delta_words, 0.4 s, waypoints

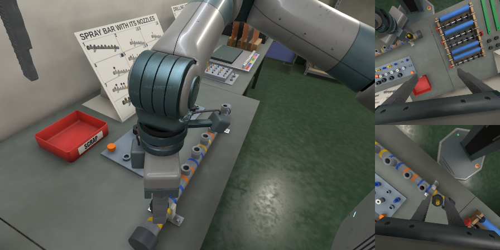R -16 382 233, 0 100 0, 10 0 -99, 45. L -258 151 237, 0 100 0, -63 0 -78, 128. Base. Camera 470, 6 61 79, 99 -10 0

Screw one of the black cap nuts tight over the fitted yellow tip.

R down 1 ccw 2 close 40 L right 0 tipaway 0 B500500500
